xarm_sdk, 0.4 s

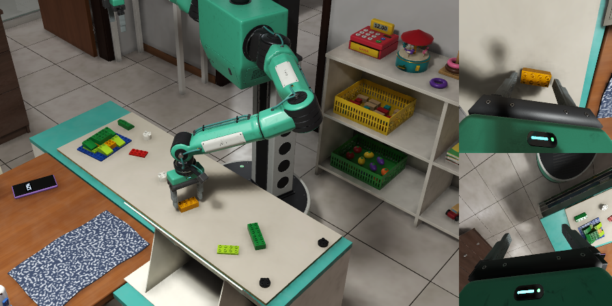R 404 -373 325, -1 0 -100, 0 100 0, 110. L 516 433 42, 0 1 -100, 100 -2 0, 77. Base. Camera 1081 1679 1224, -40 -70 -59, -86 51 -1
right.set_servo_cartesian([403.7, -372.5, 324.5, 179.9, -0.6, -180.0])
right.set_gripper_position(850)
left.set_servo_cartesian([516.0, 433.0, 42.4, -179.8, -0.4, 88.9])
left.set_gripper_position(592)
base.move(0.0, 0.0, 0.0)

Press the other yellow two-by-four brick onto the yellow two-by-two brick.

right.set_servo_cartesian([403.8, -372.6, 324.4, 179.9, -0.6, -180.0])
left.set_servo_cartesian([516.0, 432.6, 31.1, -179.9, -0.4, 88.9])
